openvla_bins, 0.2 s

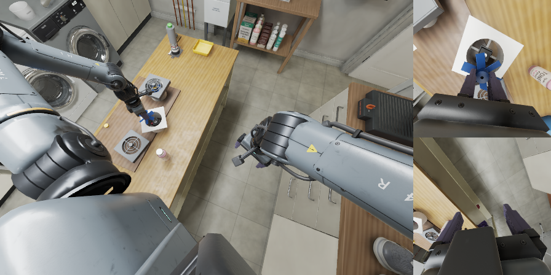R 158 63 516, 0 34 94, 70 67 -24, 94. L -352 -129 787, 0 34 94, 49 82 -30, 29. Base. Camera 857, 0 -34 -94

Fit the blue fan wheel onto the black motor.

128 128 128 128 128 128 255 141 128 141 128 128 128 0 128 128 128
